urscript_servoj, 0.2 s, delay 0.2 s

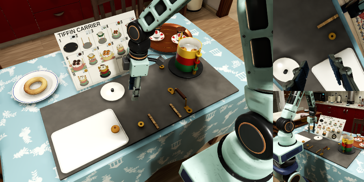R joints 5 28 21 116 -6 35 -56, 455 130 182, 2 12 -99, -96 27 1, 49. Torso joints 392. Base. Camera -45 368 829, 58 -29 -76, -47 -88 -2
servoj([0.0896, 0.4852, 0.3736, 2.0298, -0.0995, 0.6075, -0.9783])
rq_move(164)
set_torso([0.392])
set_base([0.000, 0.000, 0.0000])

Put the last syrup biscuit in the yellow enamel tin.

servoj([-0.0512, 0.5680, 0.4206, 2.0774, -0.1085, 0.4273, -0.9197])
